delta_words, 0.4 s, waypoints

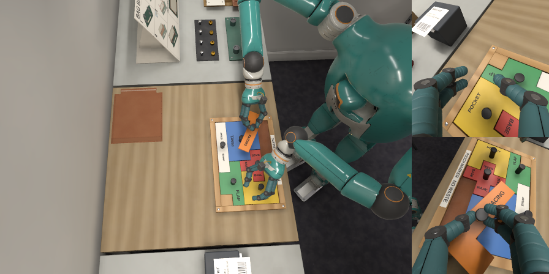R 195 1077 547, 8 75 -66, -92 -21 -34, 10, tips 0 -14 145, 12 14 147, -12 11 146. L 173 1061 294, -49 71 -51, -53 22 82, 40, tips 0 29 146, 12 -28 147, -12 -28 147. Base. Camera 1158, 1 91 42, 100 -2 0

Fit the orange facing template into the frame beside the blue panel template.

R right 38 near 9 ccw 22 close 10t500519491i500484494m500486494 L right 0 open 1t500500500i500500500m500499500 B500500500
